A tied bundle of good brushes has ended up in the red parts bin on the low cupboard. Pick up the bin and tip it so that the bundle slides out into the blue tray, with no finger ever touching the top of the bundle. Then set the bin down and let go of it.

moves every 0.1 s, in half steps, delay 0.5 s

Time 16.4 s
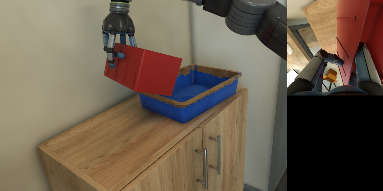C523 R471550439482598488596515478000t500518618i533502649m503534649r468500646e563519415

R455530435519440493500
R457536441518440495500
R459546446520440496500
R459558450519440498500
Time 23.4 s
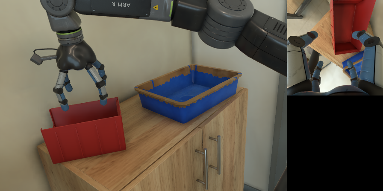C523 R453559407497599517560488579119t500432647i567500647m500568647r432500647e543520396

done
